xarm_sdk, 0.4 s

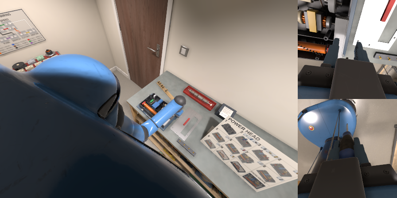R 139 -219 797, 0 0 -100, -9 -100 0, 30. L 485 167 933, 1 0 -100, -1 -100 0, 37. Base. Head 44 56. Camera 80 50 1728, 40 39 -83, 70 -72 0
right.set_servo_cartesian([138.9, -219.2, 797.2, -180.0, -0.2, -5.0])
right.set_gripper_position(269)
left.set_servo_cartesian([484.8, 167.1, 933.1, -179.9, -0.3, -0.8])
left.set_gripper_position(334)
base.move(0.0, 0.0, 0.0)
head.move(44.1, 55.9)

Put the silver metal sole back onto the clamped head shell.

right.set_servo_cartesian([139.6, -219.4, 797.2, -179.9, -0.1, -5.0])
right.set_gripper_position(1)
left.set_servo_cartesian([555.5, 95.9, 931.2, -180.0, -0.3, -0.9])
left.set_gripper_position(361)
base.move(0.1, 0.0, 0.0)
